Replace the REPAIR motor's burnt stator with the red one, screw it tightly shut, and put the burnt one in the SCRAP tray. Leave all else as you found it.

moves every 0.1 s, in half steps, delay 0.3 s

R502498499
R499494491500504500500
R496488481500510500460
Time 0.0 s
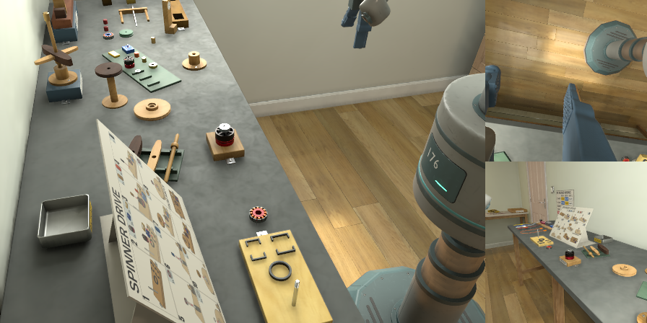C540 R582633540500600501517501401090e614494489

R489484458500524500460
R478486432500538500470
R469490409500550500500
R463494399500558500500
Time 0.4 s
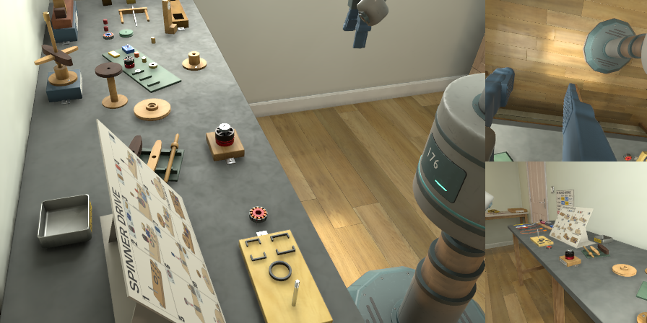C540 R581632537500600501512501401064e614493487

R464496396500560500500
R464498396500562500500
R464498396498562501500
R464498396499562503500
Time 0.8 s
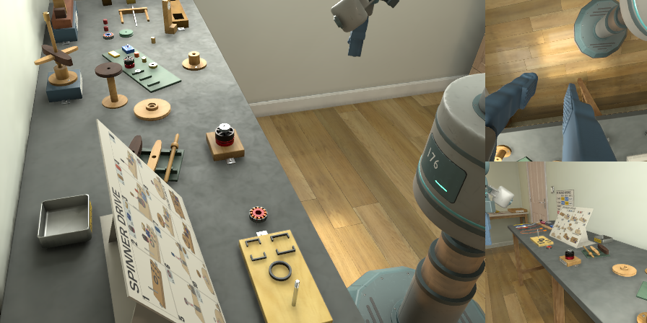C540 R574630519501600501475501403046e612490478

R465498398499560503500
R465496398498560501500
R466498399498562501500
R466498399498562501500
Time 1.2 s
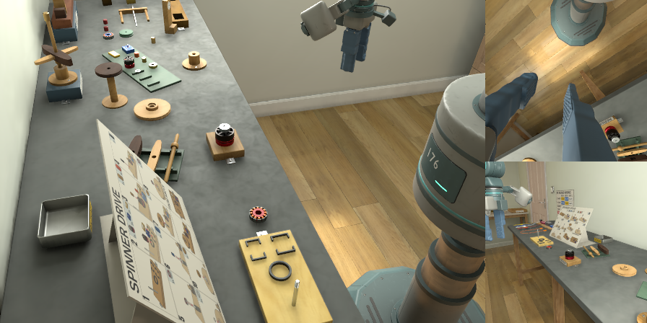C540 R566630498501600501437501423046e609487468

R466498399499562503500
R466498399499562503500
R469502404498558501500
R472508410498554501500
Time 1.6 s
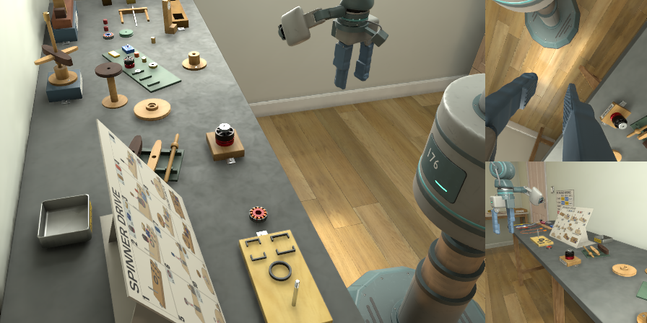C540 R559630478501600501410501457046e606486459

R478516432498542501500
R488520456498528501500
R495516480498514501500
R499508494
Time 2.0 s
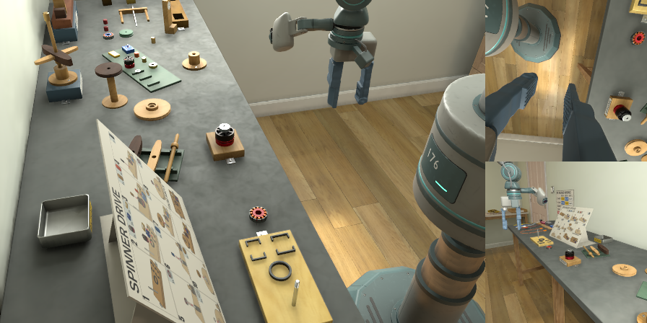C540 R552632459500600501400500495046e603487450

hold
R502498499
hold
hold
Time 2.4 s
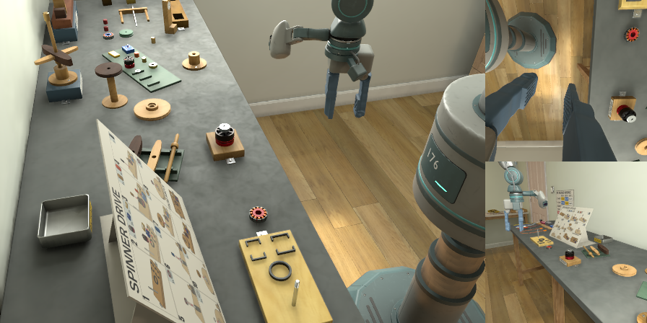C540 R551635455500600500400500505046e599488448

hold
R503496498
hold
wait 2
B501499500
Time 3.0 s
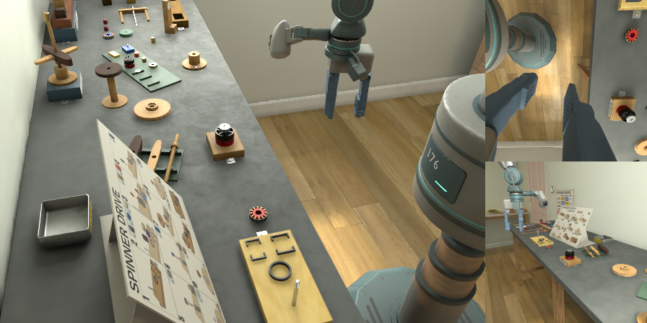C540 R551635455500600500400500504046e599488448

B506496500
B516490500
B528483500
B538476500
B546471500
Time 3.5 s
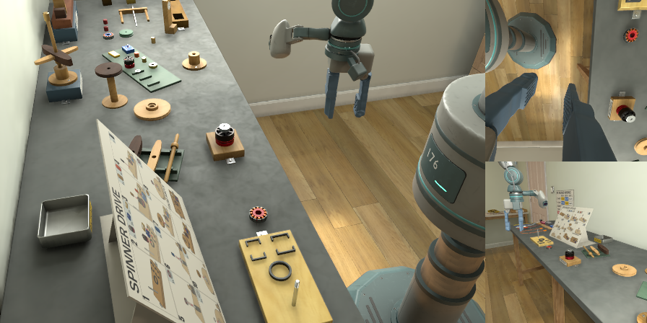C540 R550634455500600500400500504046e598488449

B552467500
B556465500
B558463500
B557464500
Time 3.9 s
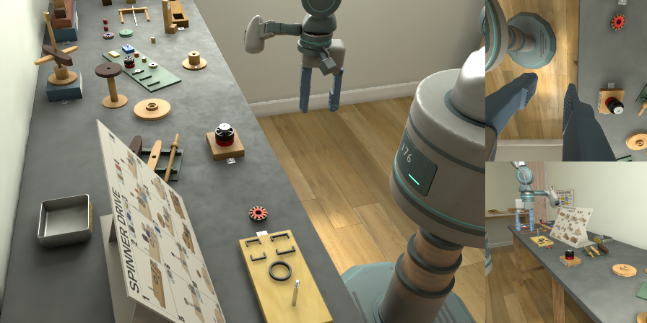C540 R535635462500600500400500504046e582488455

B553466500
R504496500 B547471500
B539476500
B530482500
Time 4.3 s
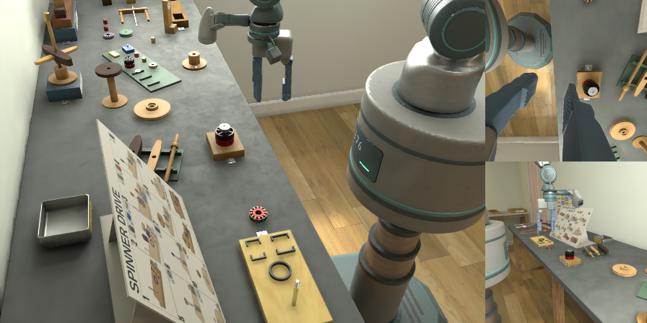C540 R509635472500600500400500504046e557488465

B519488500
hold
hold
hold
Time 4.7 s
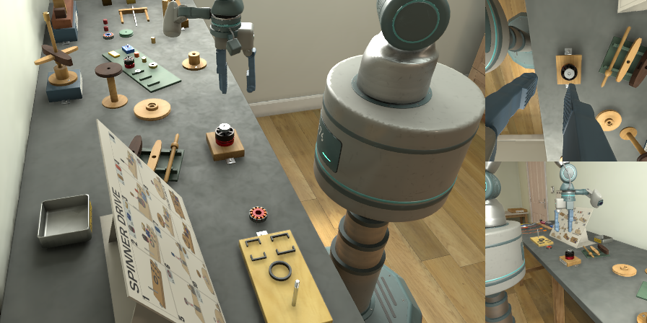C540 R491634480500600500400500504046e540488473

hold
hold
hold
hold
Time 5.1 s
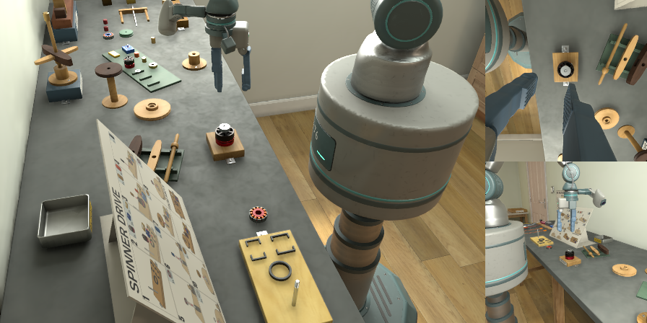C540 R490634480500600500400500504046e538488473

R502498499500502500500
R502504499500514500500
R500512500500530500500
R499524503500556500500
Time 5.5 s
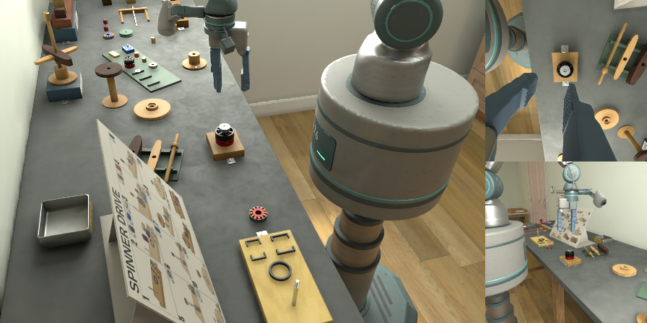C540 R489634481500600500400500504046e537488474

R498532504501578502500
R500540504503592501500
R502544503502596499500
R505546501500594500500
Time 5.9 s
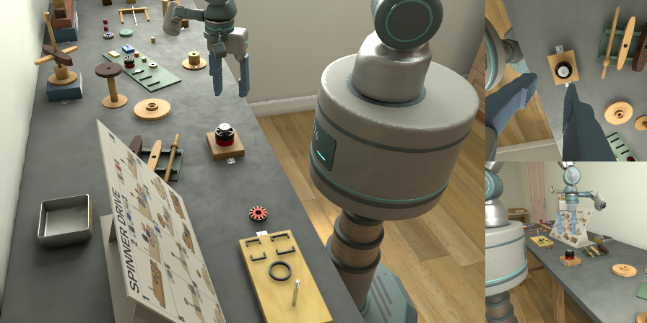C540 R489638481500600499405500533046e534490474

R507544500500588500500
R507536500502566499500
R504526500502540499500
R502512499501518502500
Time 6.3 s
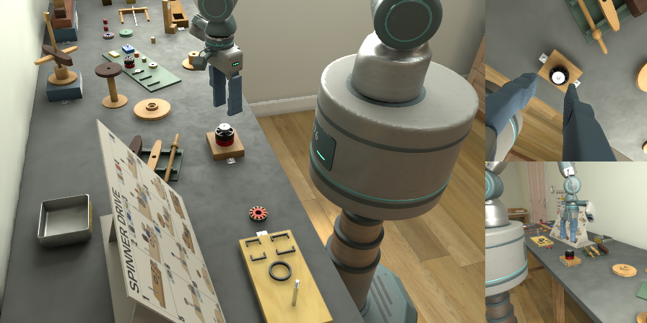C540 R489648482500600499446500584046e526495476

hold
hold
hold
R503508498
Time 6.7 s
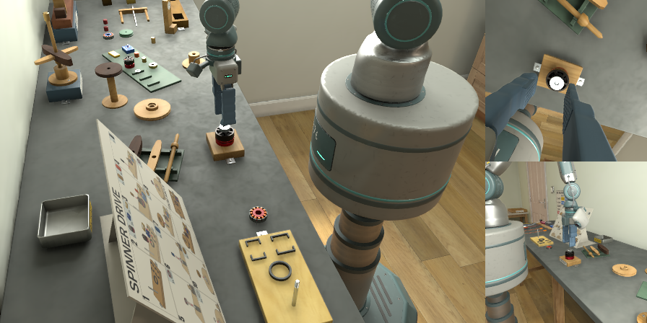C540 R489653482500600500470500595046e521498477

R503518498
R503530498
R502534499
R503530498
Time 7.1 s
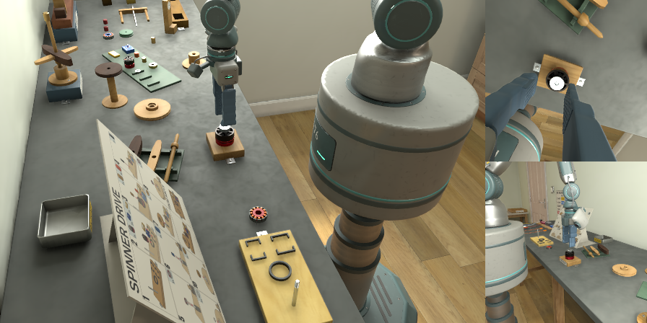C540 R489654482500600500470500595046e520499477

R503520498
R502512499
R502510499
hold
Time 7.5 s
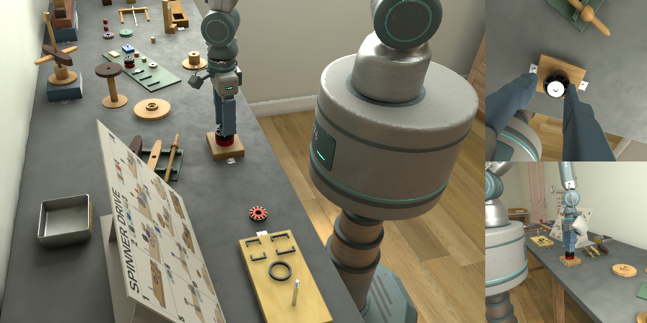C540 R489660481500600500469500595046e514504478

hold
R502502499
hold
R502504499
hold
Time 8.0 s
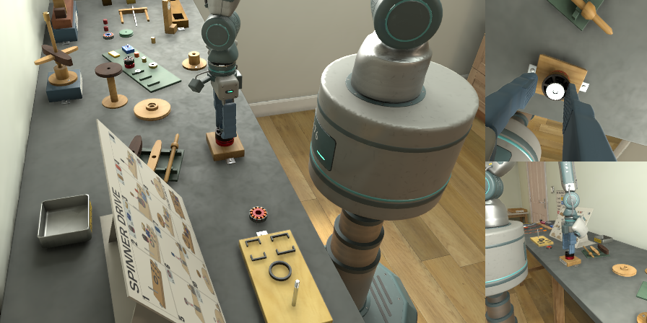C540 R490662481500600500469500595046e513505478

hold
R502500496
R504496495500500500460
R504496495500500500460
R502496496500500500460
R502498499500500500470
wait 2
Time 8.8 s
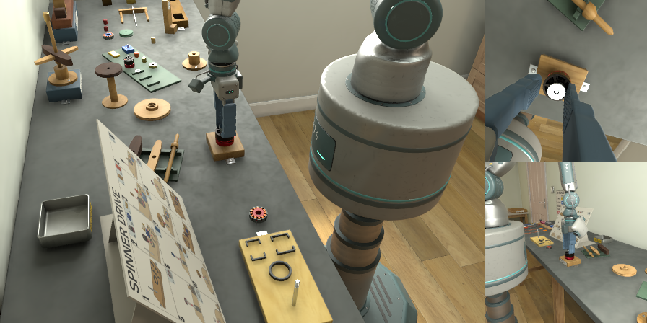C540 R490662481500600500470500595030e513505477

R500496500500496500500
R499496498500482500500
R496496498499464498500
R495496496499432498500
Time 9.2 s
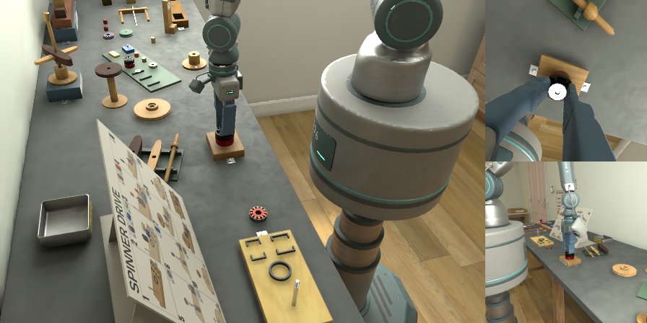C540 R490662481500600500469499595027e513505477

R491496493498402501500
R491496489498386501500
R495496487497382499500
R498496485497380499500
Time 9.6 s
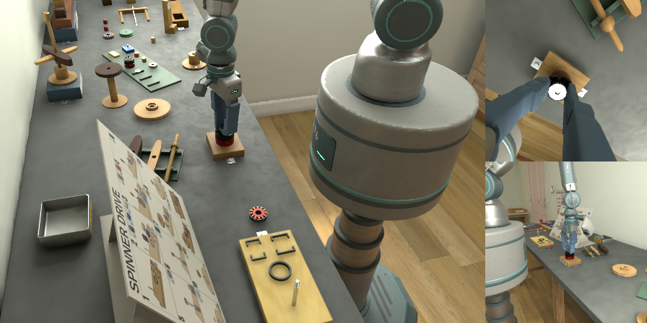C540 R489662480500600501438499579027e512505477

R500496484497378499500
R504496484496378498500
R507496484496380498500
R511496487498380497500
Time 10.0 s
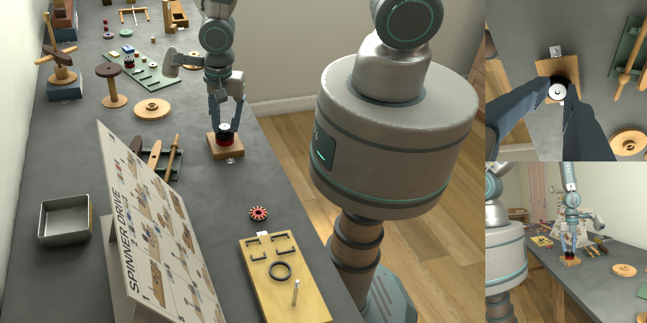C540 R487662478499600501400499506027e512506475

R512496488499378498500
R515496491499378498500
R518496494499378498500
R517496497499378498500
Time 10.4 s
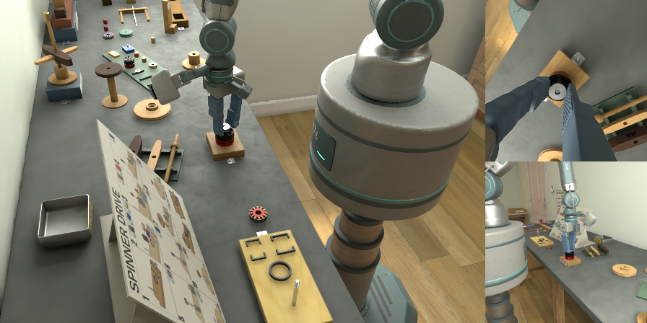C540 R488662475499600500431500428027e512505473

R519496500499378498500
R516496504499378498500
R516496507501378497500
R515496510501378497500
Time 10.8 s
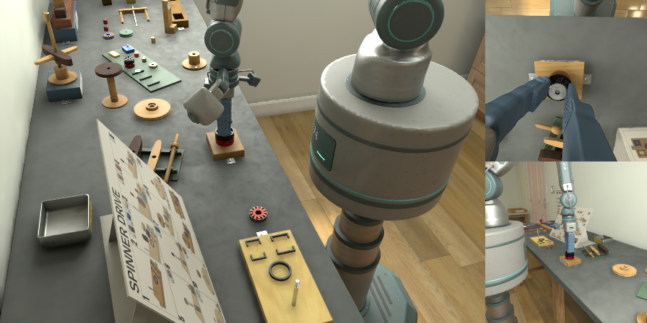C540 R491662474499600500510500401027e513505472

R512496512501378497500
R508496514499378498500
R506494515499378498500
R502494515502378499500
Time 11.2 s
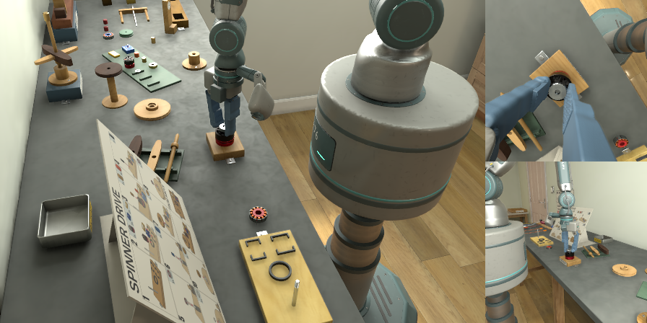C540 R493662475499600500582501443027e513504473

R499494514502380499500
R497492514500382500500
R495492512500388500500
R493492509501414502500
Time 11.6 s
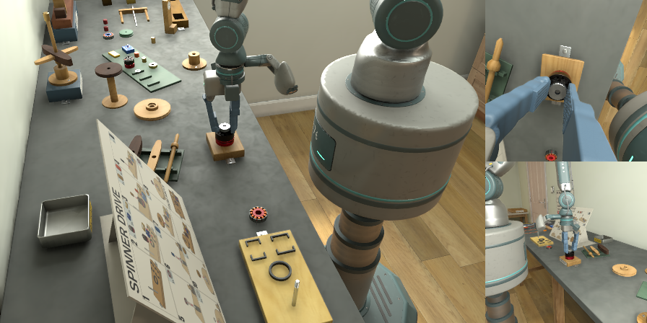C540 R494662478500600500597500526027e514504475

R496490505501444502500
R499490503501472502500
hold
hold
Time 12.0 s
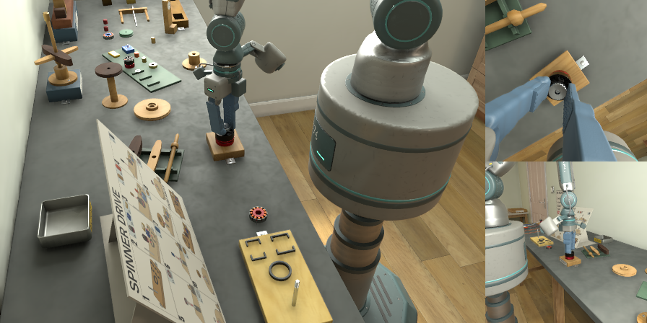C540 R493662480501600500557500582027e513504477

R500492500499500503511
hold
hold
hold
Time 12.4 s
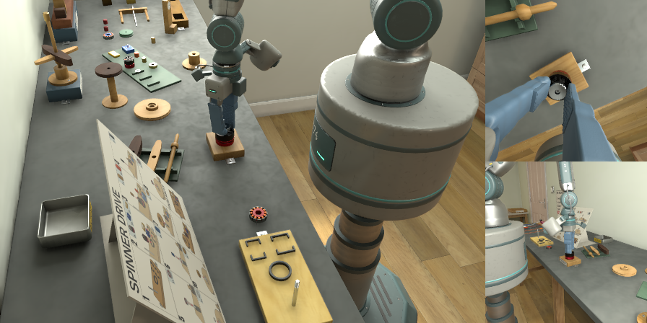C540 R493662480501600500550499586027e513504477

R503496498500504500500
R506500499500518500500
R509504499500536500500
R511504496500568500500
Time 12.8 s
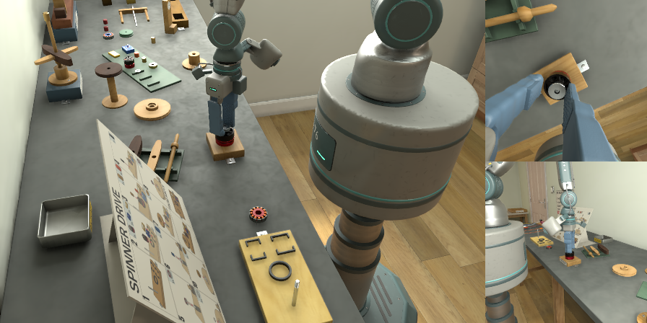C540 R492661481500600500550500586038e514504477

R513502490500596500500
R510498485500614500500
R507498484502620499500
R503498482502622499500
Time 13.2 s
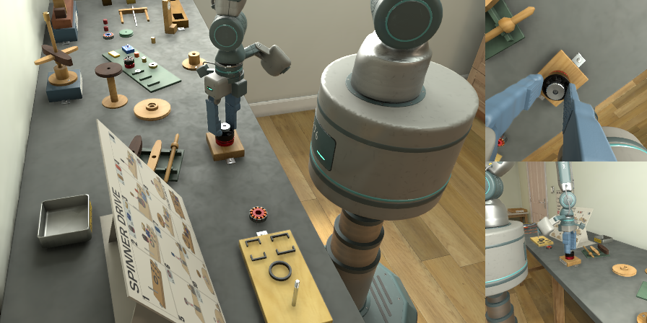C540 R494662480500600500577500564038e514504477

R500498481500622500500
R497498483501622502500
R494498485500620500500
R490498487500620500500
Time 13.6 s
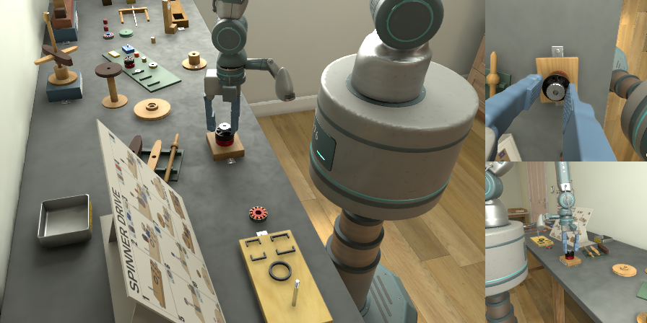C540 R495662477500600501599500485038e513504475

R488498488500622500500
R487498494501622502500
R486496497501620502500
R486496499501620502500
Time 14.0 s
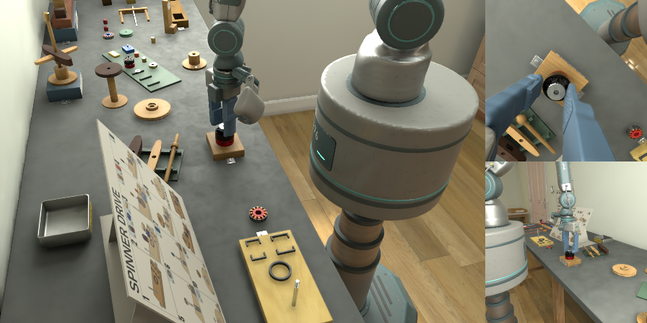C540 R493662474501600500553500415038e513505473

R485498502501620502500
R486498508500622500500
R488498512500622500500
R491498512503620501500
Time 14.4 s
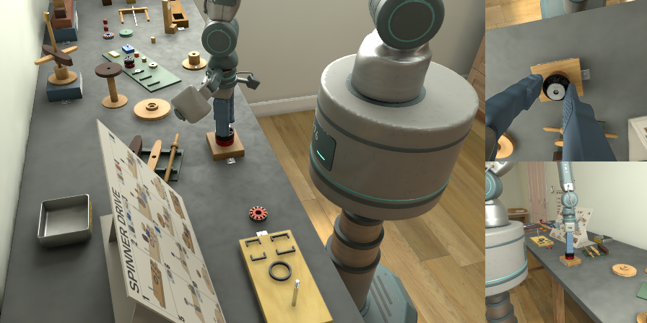C540 R490662473500600500470500405038e512505472

R495498512503620501500
R498498515503620501500
R501498518501620502500
R505498516503620501500
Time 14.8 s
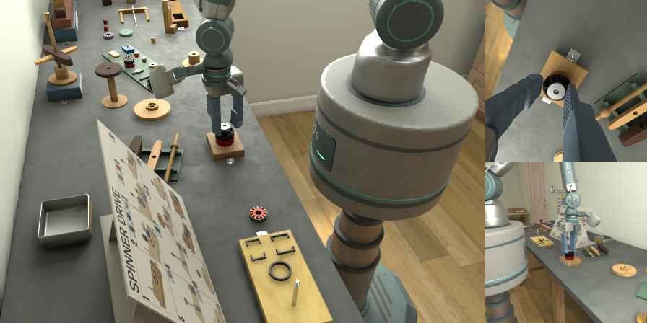C540 R487662476501600500413500451038e512506473

R508496514503620501500
R512496512502618499500
R515498510500612500500
R512498505500586500500
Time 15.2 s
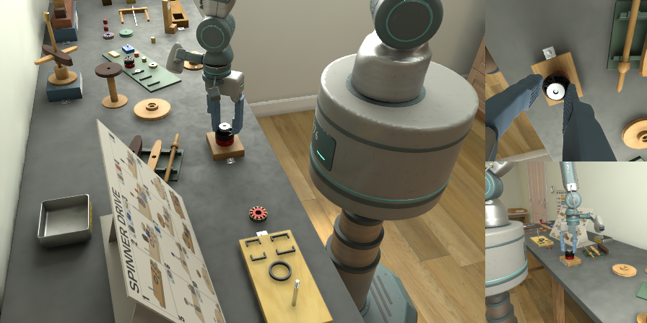C540 R487662479500600500410500544038e512506476

R509498499502556499462
R504498500502526499500
R503498498
hold
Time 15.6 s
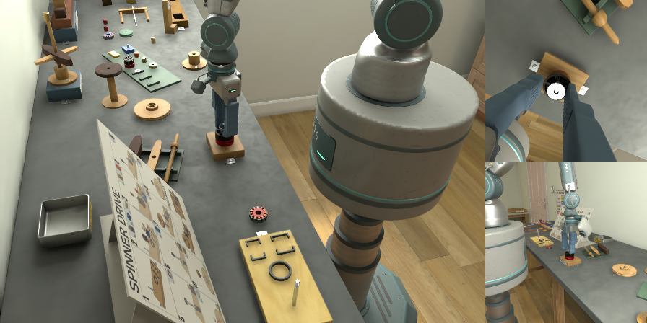C540 R489662481500600499460500591038e513505478

hold
R500498500500500500500
R500498500500498500500
R500498500498484501500
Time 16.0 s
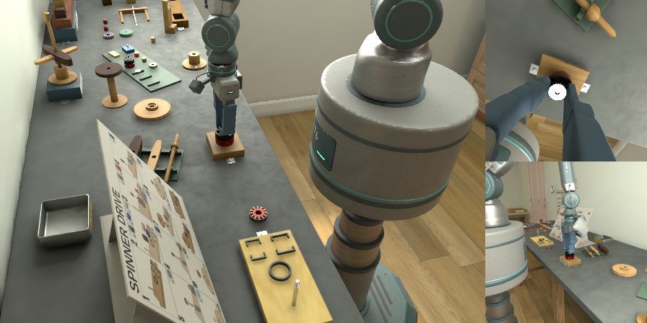C540 R490662481500600500466500594027e513505477

R497498499498462501500
R495496496498430501500
R493496492500402500500
R493496488498386501500
